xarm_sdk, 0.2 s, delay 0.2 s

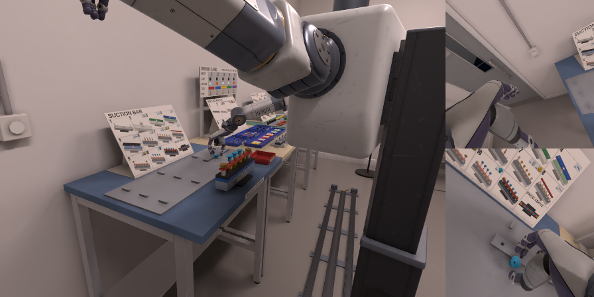R 665 -263 891, 2 1 -100, 98 19 2, 37, tips 15 21 125, 24 73 125, 6 73 125, -10 40 66, -21 39 59. L 353 353 1378, 0 0 -100, -88 -48 0, 96, tips 15 12 123, 21 -106 124, 4 -106 125, -13 -107 122, -28 -104 102. Base. Camera -115 624 1257, 62 -74 -28, -77 -64 1
right.set_servo_cartesian([665.4, -263.2, 891.4, 178.9, -0.1, 101.0])
right.set_gripper_position(332)
right.move_thumb(15.1, 20.7, 124.5)
right.move_index(23.7, 73.4, 125.4)
right.move_middle(6.1, 72.8, 125.0)
right.move_ring(-9.6, 39.8, 65.6)
right.move_little(-21.4, 39.2, 59.4)
left.set_servo_cartesian([353.3, 353.1, 1377.9, -180.0, -0.2, -61.4])
left.set_gripper_position(850)
left.move_thumb(15.0, 12.0, 123.1)
left.move_index(21.1, -105.7, 124.2)
left.move_middle(4.0, -106.2, 125.3)
left.move_ring(-12.5, -106.9, 121.5)
left.move_little(-28.1, -104.4, 102.2)
base.move(0.0, 0.0, 0.0)

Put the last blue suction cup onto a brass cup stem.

right.set_servo_cartesian([666.2, -263.9, 883.8, 178.6, 0.0, 101.0])
right.set_gripper_position(327)
right.move_thumb(15.2, 20.7, 123.8)
right.move_index(23.7, 73.5, 125.4)
right.move_middle(6.1, 72.0, 124.9)
right.move_ring(-9.7, 39.9, 65.2)
right.move_little(-20.9, 39.0, 59.0)
base.move(0.1, -0.2, 0.0)
